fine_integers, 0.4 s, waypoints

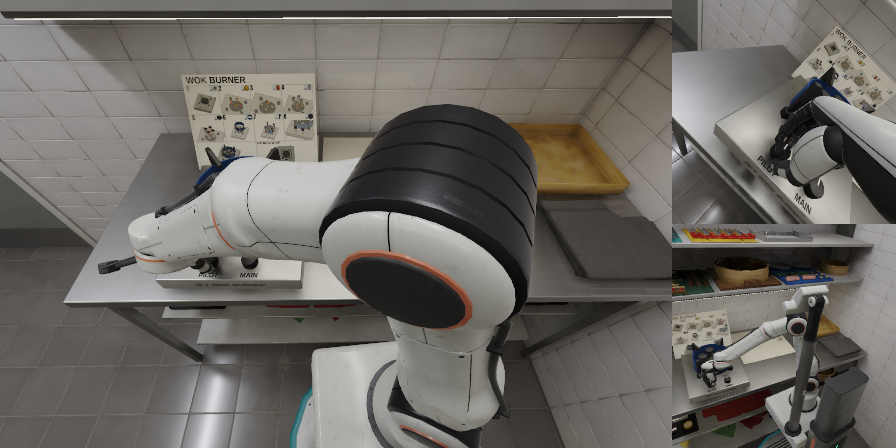R 410 428 88, -1 1 -100, 98 17 -1, 30, tips 21 42 176, 34 92 178, 9 93 178, -14 61 80, -31 59 72. Base. Camera 15 151 711, 60 -6 -80, -10 -100 0
41032,42805,8781,-20097,-23960,-47,2959,2134,4177,17624,3439,9233,17805,911,9297,17760,-1413,6118,7967,-3116,5919,7205,0,0,0

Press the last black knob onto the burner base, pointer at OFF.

40921,42859,7634,-20269,-23812,-28,1416,2517,7411,16503,3123,7346,17209,792,7630,17142,-1431,6153,7939,-3045,5876,7257,2,21,0
